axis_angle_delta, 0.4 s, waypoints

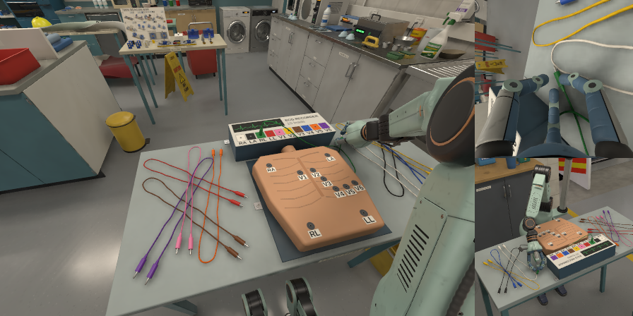R 531 -353 27, 68 -19 -71, -68 19 -71, 20, tips 0 -18 146, 16 9 147, -16 9 147. Base. Head -13 46. Camera 80 192 484, 68 -16 -72, -22 -97 0

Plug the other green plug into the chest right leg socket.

position: 0.2 -0.1 -1.4; rotation: 0.09 0.20 -0.98 1.9; gripper: 2.1; thumb: 0.0 0.0 0.0; index: 0.0 0.0 0.0; middle: 0.0 0.0 0.0
base: 0.0 0.0 0.0
head: 0.1 0.0
